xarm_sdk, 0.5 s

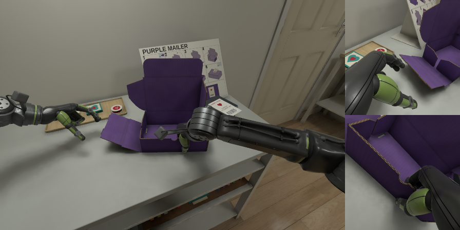R 485 67 17, -1 -1 -100, 90 43 -2, 0, tips 15 40 124, 21 52 124, 4 50 124, -12 47 122, -27 50 109. L 448 395 83, 5 -68 -74, -100 3 -9, 74, tips 15 -4 127, 23 -92 126, 6 -93 125, -10 -40 66, -21 -39 60. Base. Head 13 37. Camera 103 20 457, 77 18 -61, 22 -97 0
right.set_servo_cartesian([485.0, 67.0, 16.6, -179.1, 0.4, 115.3])
right.set_gripper_position(0)
right.move_thumb(15.0, 39.5, 123.7)
right.move_index(21.0, 52.3, 124.3)
right.move_middle(4.1, 50.0, 123.8)
right.move_ring(-12.4, 47.4, 121.8)
right.move_little(-27.3, 50.0, 109.3)
left.set_servo_cartesian([448.0, 395.2, 82.9, -172.8, -42.1, -96.5])
left.set_gripper_position(652)
left.move_thumb(15.2, -3.6, 126.8)
left.move_index(23.2, -91.7, 125.7)
left.move_middle(5.9, -92.9, 125.3)
left.move_ring(-10.0, -40.1, 66.2)
left.move_little(-21.2, -39.3, 59.8)
base.move(0.0, 0.0, 0.0)
head.move(12.9, 37.4)

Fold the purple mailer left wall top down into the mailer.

right.set_servo_cartesian([482.2, 68.8, 4.9, -178.3, 0.4, 115.6])
right.set_gripper_position(2)
right.move_thumb(19.4, 72.6, 106.0)
right.move_index(19.6, 36.2, 116.6)
right.move_middle(4.7, 43.3, 120.3)
right.move_ring(-12.0, 45.6, 121.0)
right.move_little(-27.4, 50.7, 109.3)
left.set_servo_cartesian([451.7, 389.4, 50.8, -172.7, -42.1, -96.9])
left.set_gripper_position(443)
left.move_thumb(15.1, -12.1, 124.3)
left.move_index(23.3, -79.4, 125.3)
left.move_middle(5.9, -77.6, 125.3)
left.move_ring(-10.1, -40.2, 66.2)
left.move_little(-20.5, -38.8, 59.7)
base.move(0.0, -0.1, 0.0)
head.move(13.0, 37.5)
